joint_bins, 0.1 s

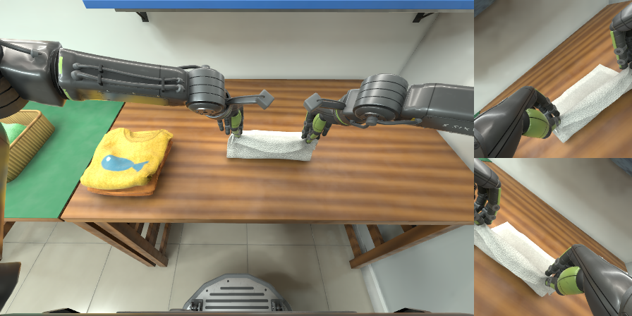R joints 106 58 -109 119 -117 58 -111, 485 -195 92, -1 11 -99, 100 8 0, 0, tips 14 39 125, 22 53 127, 1 51 125, -12 47 122, -28 49 109. L joints 106 24 -108 106 63 -60 85, 500 -1 92, -2 -11 -99, -98 19 0, 0, tips 18 -43 123, 21 -57 126, 4 -53 124, -12 -49 121, -28 -50 110. Torso joints 306. Base. Head 0 52. Camera 97 -1 488, 62 0 -78, 0 -100 0

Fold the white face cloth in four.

126 126 128 122 130 125 124 0 128 128 128 128 128 128 128 128 128 128 128 128 128 128 128 126 127 128 124 128 130 126 0 128 128 128 128 128 128 128 128 128 128 128 128 128 128 128 128 128 128 128 128 128
